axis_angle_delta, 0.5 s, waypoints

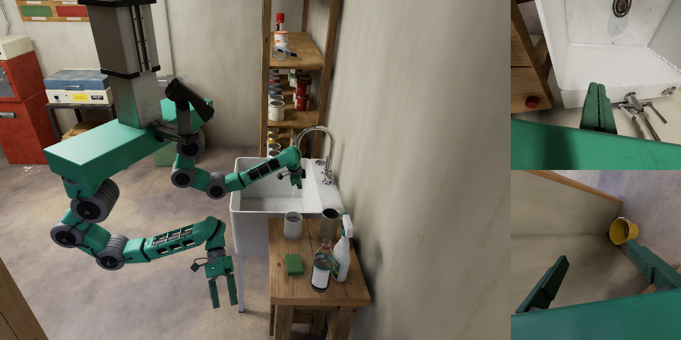R 453 -178 133, 57 -56 -60, -69 6 -72, 104. L 388 589 97, 12 35 -93, -37 89 28, 0. Base. Camera 866 -702 1059, -42 73 -53, 86 50 1

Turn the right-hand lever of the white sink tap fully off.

right position: 5.2 6.3 1.6; rotation: -0.63 -0.13 0.76 29.2
left position: 1.7 15.8 -1.0; rotation: 0.65 -0.40 0.64 8.0; gripper: 0.0
